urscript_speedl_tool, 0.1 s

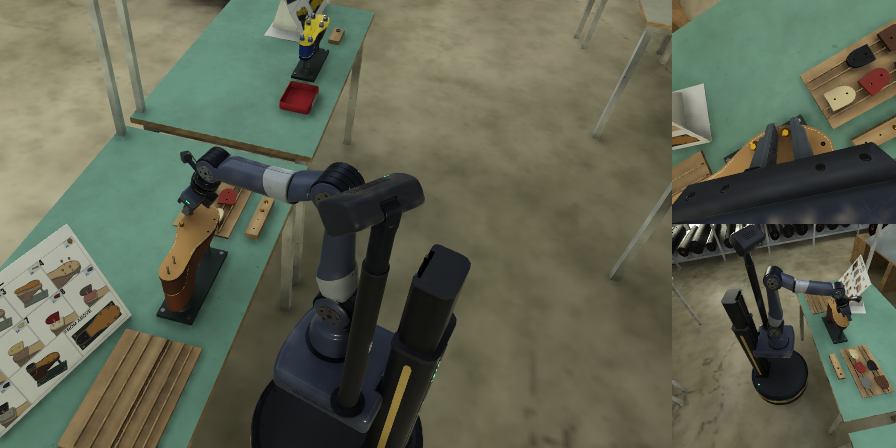R -301 1115 1108, -39 89 22, 47 -1 88, 20. Base. Camera 1318, 6 72 69, 100 -8 0

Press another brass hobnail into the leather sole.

speedl(in_tool([-0.002, 0.157, -0.083, -0.12, -0.01, 0.23]), a=5)
rq_move(209)
set_base([0.000, 0.000, 0.00])
